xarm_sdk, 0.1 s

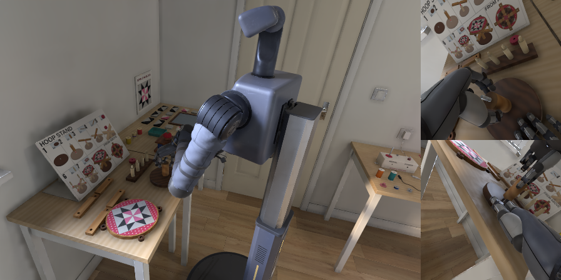R 377 -87 827, 15 25 -96, 48 83 30, 30, tips 56 104 74, 27 144 96, 4 154 102, -18 145 97, -39 121 88. L 460 35 936, 0 -1 -100, -78 -62 0, 39, tips 15 -19 125, 24 -74 125, 6 -73 126, -10 -40 66, -21 -39 60. Base. Camera -254 792 1650, 46 -75 -48, -83 -56 8
right.set_servo_cartesian([376.8, -86.5, 826.7, 162.8, 0.3, 149.9])
right.set_gripper_position(265)
right.move_thumb(56.0, 103.8, 74.2)
right.move_index(27.2, 143.6, 96.4)
right.move_middle(4.5, 153.7, 101.5)
right.move_ring(-17.8, 145.3, 97.1)
right.move_little(-39.5, 120.7, 88.1)
left.set_servo_cartesian([459.6, 35.3, 936.2, 179.9, -0.5, -51.7])
left.set_gripper_position(346)
left.move_thumb(15.5, -19.2, 124.7)
left.move_index(23.6, -73.9, 125.5)
left.move_middle(6.4, -72.6, 125.8)
left.move_ring(-9.9, -40.2, 66.1)
left.move_little(-21.1, -38.7, 59.8)
base.move(0.0, 0.0, 0.0)

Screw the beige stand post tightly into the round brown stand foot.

right.set_servo_cartesian([375.7, -87.4, 823.0, 164.1, 0.0, 150.0])
right.set_gripper_position(132)
right.move_index(27.2, 143.5, 96.6)
right.move_middle(3.5, 145.7, 109.5)
right.move_ring(-17.8, 145.8, 96.4)
right.move_little(-40.0, 123.0, 85.0)
left.set_servo_cartesian([459.3, 35.5, 935.6, 179.9, 0.0, -48.6])
left.set_gripper_position(267)
left.move_thumb(15.4, -23.0, 124.7)
left.move_index(23.6, -68.9, 125.5)
left.move_middle(6.4, -66.6, 125.8)
left.move_ring(-10.0, -40.3, 66.0)
left.move_little(-20.8, -38.7, 59.9)
base.move(-0.1, 0.0, 0.0)
